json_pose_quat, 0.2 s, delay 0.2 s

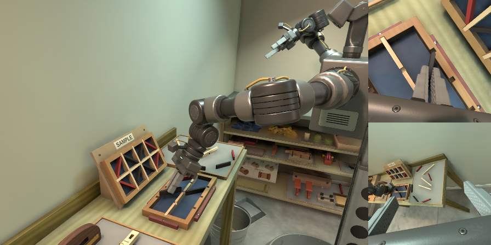R 392 -109 452, 56 60 -58, 42 -80 -42, 110. L 449 642 45, 30 42 -86, 81 -58 0, 6. Camera 32 1214 509, 52 -79 -32, -83 -55 2
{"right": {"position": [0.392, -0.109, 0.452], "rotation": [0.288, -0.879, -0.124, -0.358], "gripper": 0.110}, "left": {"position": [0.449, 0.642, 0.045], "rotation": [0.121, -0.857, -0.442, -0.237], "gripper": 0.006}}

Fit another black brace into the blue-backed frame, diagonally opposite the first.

{"left": {"position": [0.449, 0.642, 0.027], "gripper": 0.000}}
